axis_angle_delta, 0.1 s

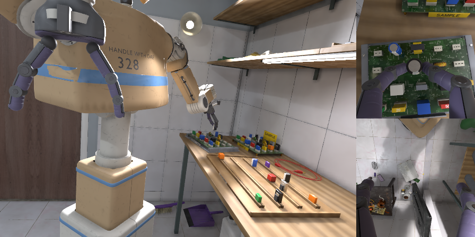R 241 -341 1140, 0 0 -100, 76 64 0, 126, tips 0 -74 146, 0 74 147. L 100 764 919, 33 39 -86, 77 -64 1, 18, tips 0 16 145, 0 -18 146. Base. Camera 546 -554 1204, -47 86 -19, 86 49 11

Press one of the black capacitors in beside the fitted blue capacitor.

right position: 0.0 0.0 0.0; thumb: 0.0 0.0 0.0; index: 0.0 0.0 0.0
left position: -3.8 3.9 -0.4; rotation: 0.24 0.19 0.95 1.6; gripper: 0.3; thumb: 0.0 -2.0 -0.9; index: 0.0 3.1 -1.5
base: 0.0 0.0 0.0
